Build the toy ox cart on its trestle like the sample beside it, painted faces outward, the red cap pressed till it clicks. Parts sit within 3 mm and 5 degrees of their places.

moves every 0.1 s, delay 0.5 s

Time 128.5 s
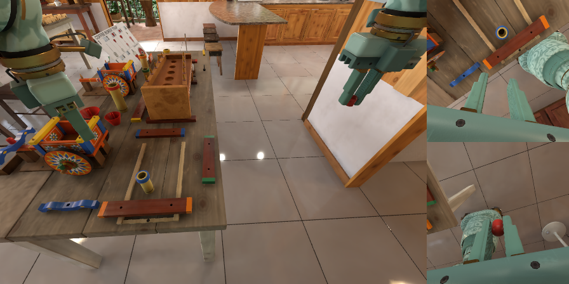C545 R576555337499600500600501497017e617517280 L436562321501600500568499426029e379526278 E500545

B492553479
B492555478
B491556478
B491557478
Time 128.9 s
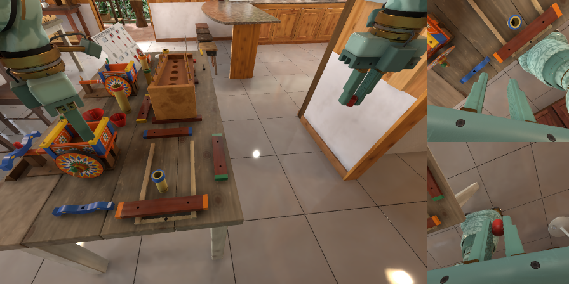C544 R577555337499600500600501497017e617517280 L436562321501600500568499426029e379526278 E500545

B492556478
B492555478
B492554479
B492553479
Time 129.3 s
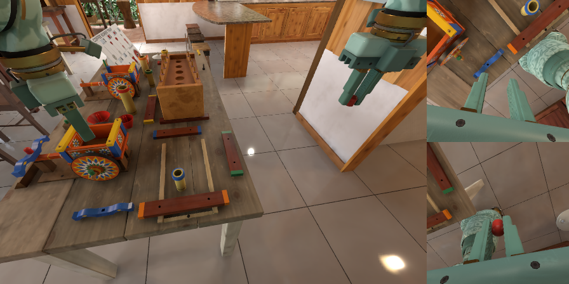C544 R577555337499600500600501497017e617517281 L436562321501600500568499426029e379526278 E500545

B492551480
B492548482
B493544483
B494540484
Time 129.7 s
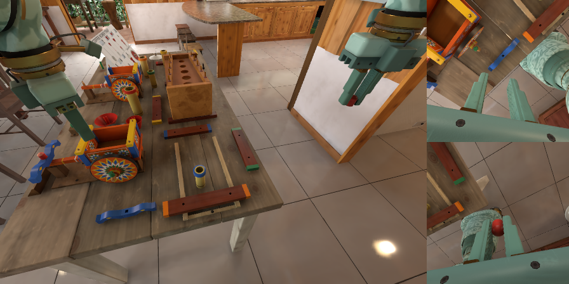C544 R577555337500600500600500497017e618517280 L436562321501600500568499426029e379526278 E500545

B494537485
B495533487
B496528489
B496523491
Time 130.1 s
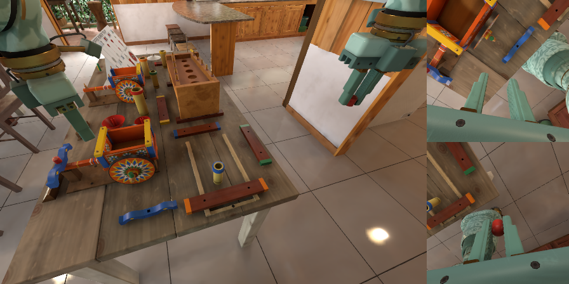C544 R577555337500600500600500497017e618517280 L436562321501600500568499426029e379526278 E500545

B497518493
B498512495
B499507497
hold
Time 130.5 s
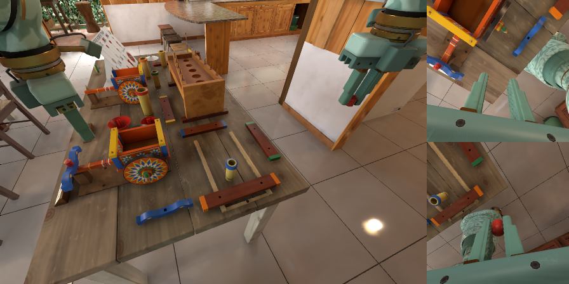C544 R577555337500600500600500497017e618517281 L436562321501600500568499426029e379526278 E500545

hold
L510512497500503500532
L520526494500505500500
L526535492500507500500
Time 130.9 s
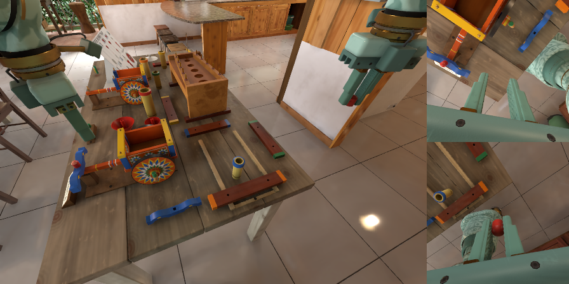C544 R577555337500600500600500497017e618517281 L436562321501600500568499426029e379526278 E500545

L529539491500508500500
L531541490501509500500
L532542490501509500500
L531542491500509500500
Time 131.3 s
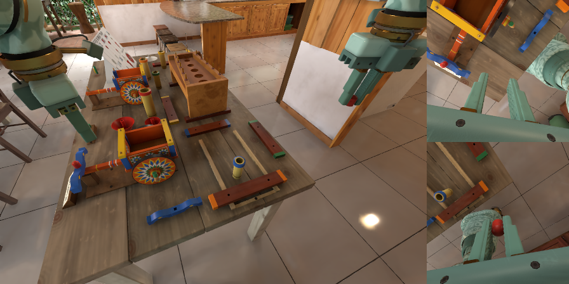C544 R577555337499600500600501497017e618517281 L437565321501600500566499425031e379527279 E500545

L531541491500508500500
L531541490500508500500
L530542491501509500500e523534514
L523545493501507500500
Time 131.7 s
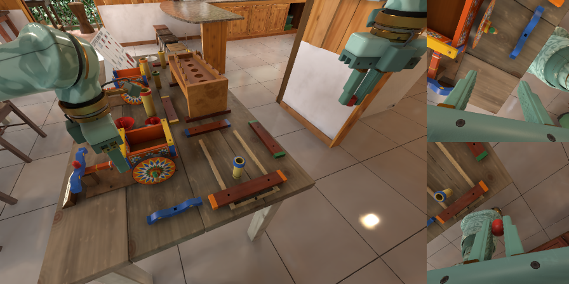C544 R577555337500600500600500497017e618517280 L450582317500600500557500418061e384535286 E500545

L515546495500505500500
L506540498500503500500
L501531499
L499518499
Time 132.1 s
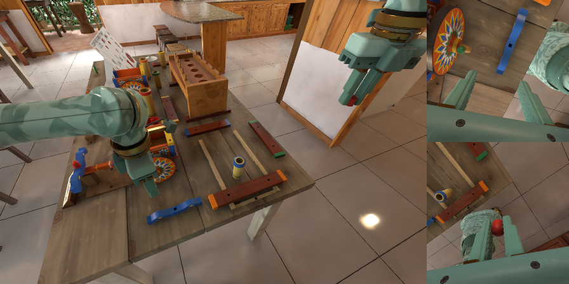C544 R577555337500600500600500497017e618517280 L464601313500600499546500411061e393546295 E500545

hold
hold
L500499500
hold
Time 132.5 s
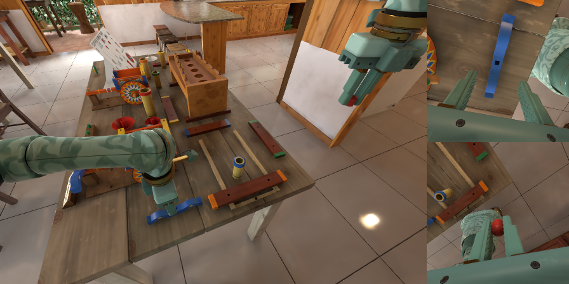C544 R577555337499600500600501497017e618517280 L471620311499600500538500408061e400561296 E500545

hold
L511506506500501499480
L520514511
L517520509500500500500
L510523504
L504521501
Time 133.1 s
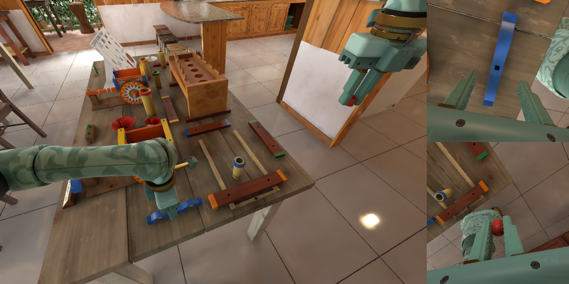C544 R577555337499600500600501497017e618517280 L471625311500600500538500408061e400564295 E500545

L501515500
L500508500
hold
hold
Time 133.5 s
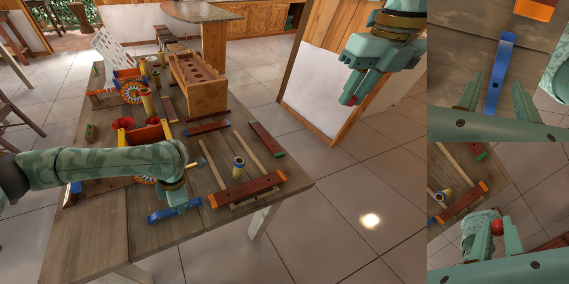C545 R577555337500600500600500497017e617517280 L477630314500600499538499407041e406568297 E500545

L500499500500500500460
L500499500500500500460
L500499500500500500464
hold
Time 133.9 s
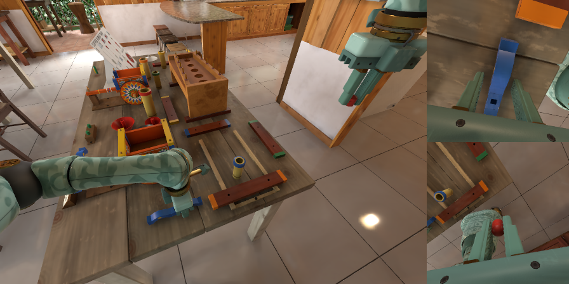C544 R577555337499600500600501497017e618517280 L478637314500600500538500407041e408573296 E500545

hold
hold
L499489499
L499478499
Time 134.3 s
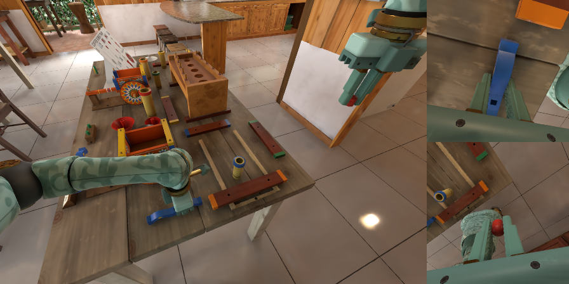C544 R577555337499600500600501497017e618517280 L478637314500600500538500407019e408573296 E500545

L500473499
L500473500
L499472499500502500500e498485505
L499470499500505500500e498484504
L499464498500511500500e498479505
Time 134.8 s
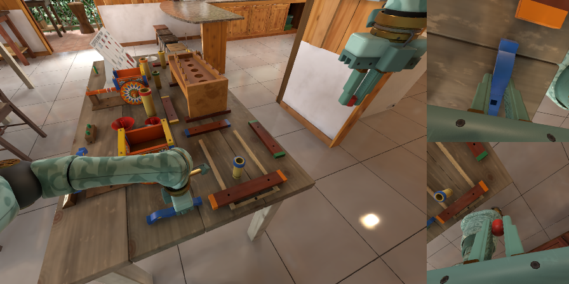C544 R577555337499600500600501497017e618517280 L478635314500600500538500407019e408571297 E500545

L498458497500516500500
L498457497499517500500
L498457498499517501500
L498464498500515501500
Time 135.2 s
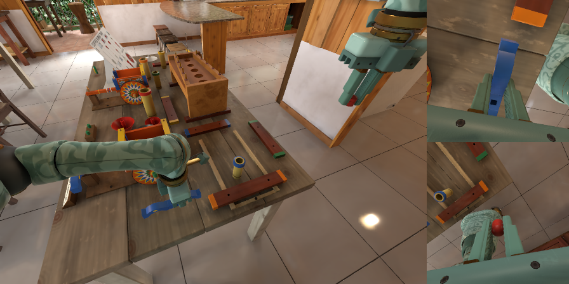C544 R577555337499600500600501497017e618517280 L478623314500600500537500407019e406564299 E500545

L499473498500511500500
L499485498500506500500
hold
hold
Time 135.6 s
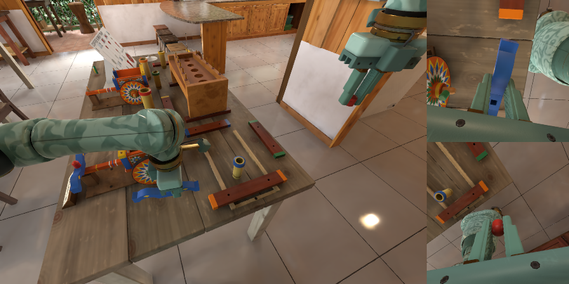C544 R577555337499600500600501497017e618517280 L477606313501600500516500401019e405553301 E500545

hold
hold
hold
B499502501
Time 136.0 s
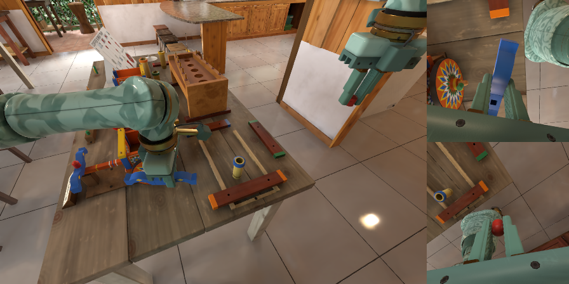C544 R577555337499600500600501497017e618517280 L476594313500600500499500400019e404545302 E500545

B498508505
B496516512
B493524518
B490531523
B488537528
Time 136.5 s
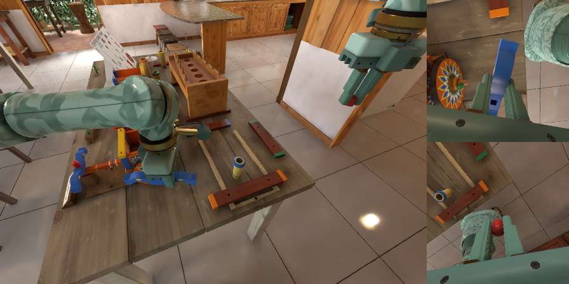C544 R577555337499600500600501497017e618517280 L476594312500600500499500400019e404545302 E500545

B487542532
B486546535
B484549538
B483551539
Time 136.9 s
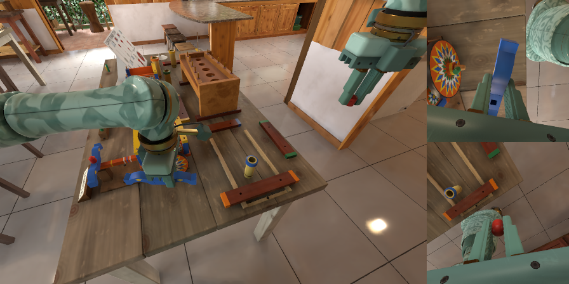C545 R576555337499600500600501497017e620517280 L476594312500600500499500400019e407545303 E500545

B483551539
B484550539
B485548537
B486545534
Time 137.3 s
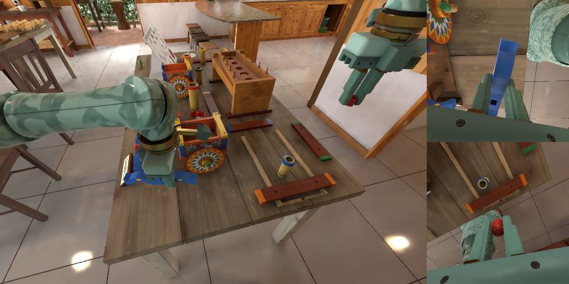C545 R576555337499600499600501497017e617517280 L476594312500600500499500400019e404545301 E500545

B487540530
B489534526
B492528521
B494520515
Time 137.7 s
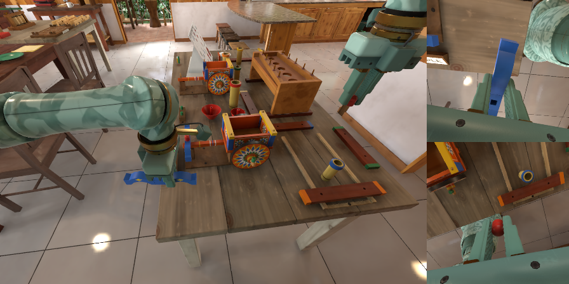C544 R577555337500600500600500497017e621517279 L476594312500600500499500400019e409545304 E500545

B497512509
hold
L502499500 B500503497
B500506490
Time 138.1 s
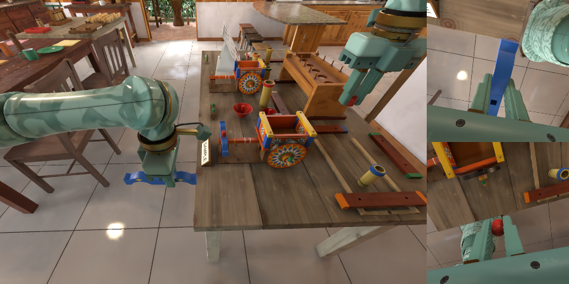C544 R577555337500600500600500497017e620517280 L476594313500600500499500400019e407545303 E500545

B500511483
B500515477
B500519470
B501523464
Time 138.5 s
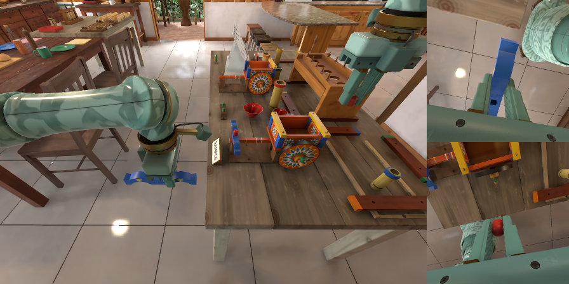C544 R577555337500600500600500497017e618517281 L476594313500600500499500400019e405545302 E500545

B501527458
B501530453
B502533448
B502537443
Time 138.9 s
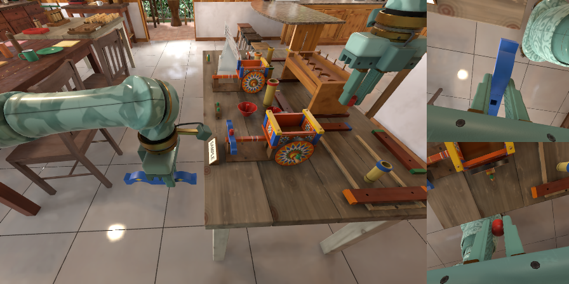C544 R577555337499600500600501497017e618517282 L476594313500600500499500400019e405545301 E500545

B502540438
B503542433
B503545429
B503547426
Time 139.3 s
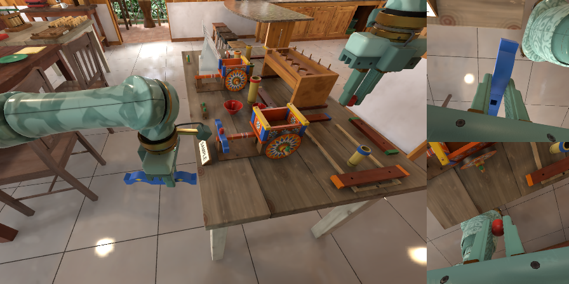C544 R577555337499600500600501497017e617517281 L476594313500600500499500400019e404545302 E500545

B503549424
B504550422
B504551419
B504552418
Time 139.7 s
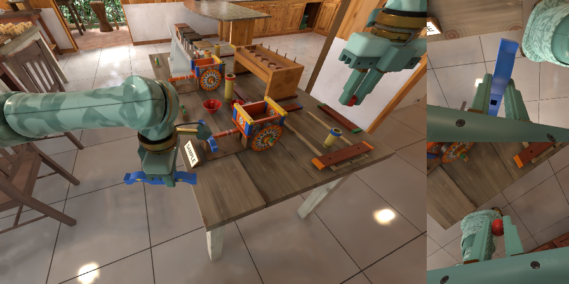C544 R577555337499600500600501497017e618517284 L476594313500600500499500400019e405545299 E500545

B504553417
B504553417
B504553417
B504552418
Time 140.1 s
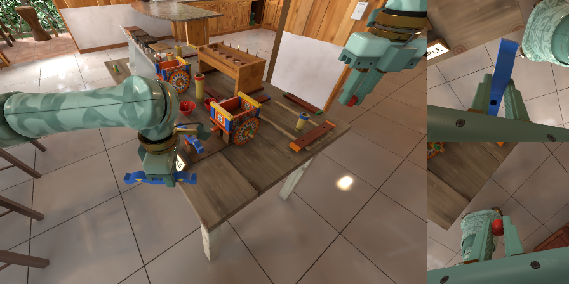C544 R577555337499600500600501497017e618517284 L476594313500600500499500400019e405545299 E500545

B504551420
B503550422
B503549424
B503547426
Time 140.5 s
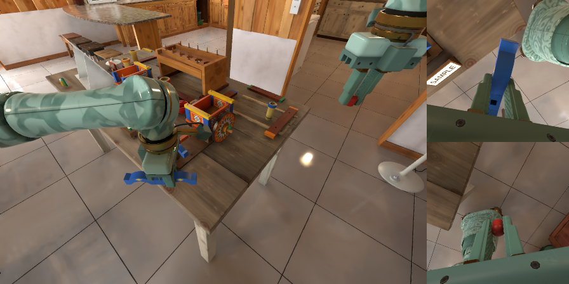C544 R577555337499600500600501497017e618517284 L476594313500600500499500400019e405545299 E500545

B503544430
B503542434
B502540438
B502537442
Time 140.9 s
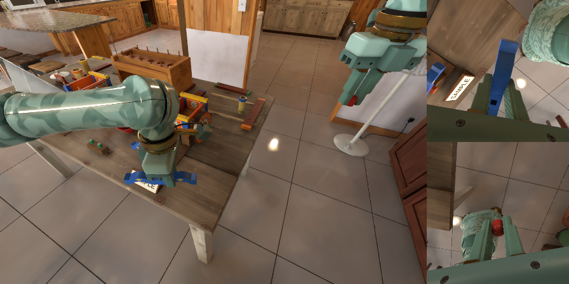C544 R577555337499600500600501497017e618517284 L476594313500600500499500400019e405545299 E500545

B502533448
B501530453
B501526459
B501523465
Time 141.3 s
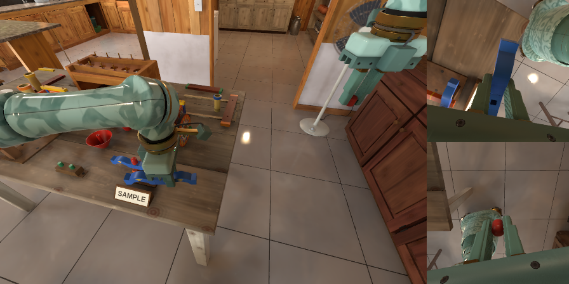C544 R577555337499600500600501497017e618517283 L476594313500600500499500400019e405545299 E500545

B501519471
B500514477
B500510483
B500506490
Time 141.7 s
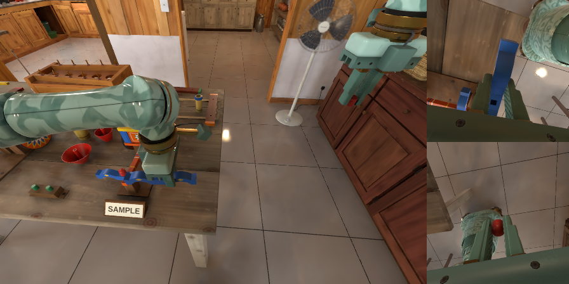C545 R577555337499600500600501497017e618517282 L476594312500600500499500400019e405545300 E500545

B500503496
B500504500
B501509501
B501515500
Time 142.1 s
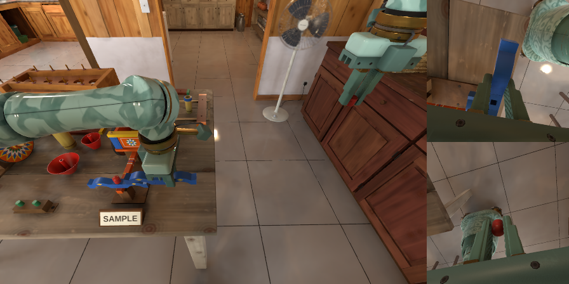C544 R577555337500600500600500497017e618517280 L476594313500600500499500400019e405545302 E500545

B502521500
B503526500
B503532500
B503537500
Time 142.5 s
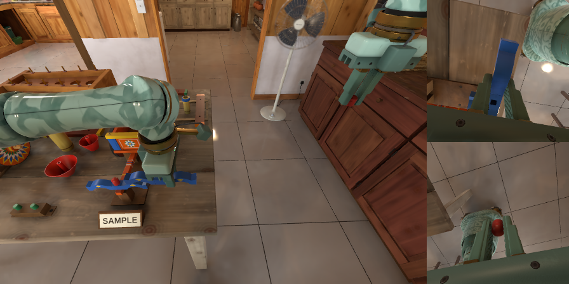C544 R576555337499600500600501497017e618517280 L476594313500600500499500400019e404545302 E500545

B504542500
B504547500
B504551499
B505555499
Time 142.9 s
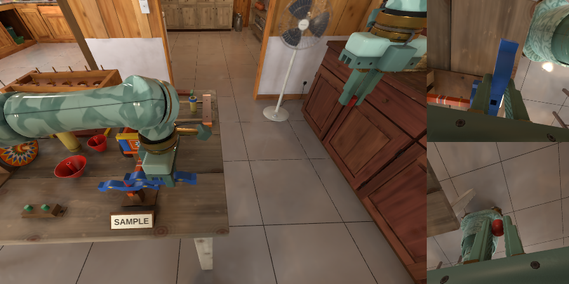C544 R576555337499600500600501497017e619517280 L476594313500600500499500400019e406545302 E500545

B506558500
B506561500
B506564500
B506567500
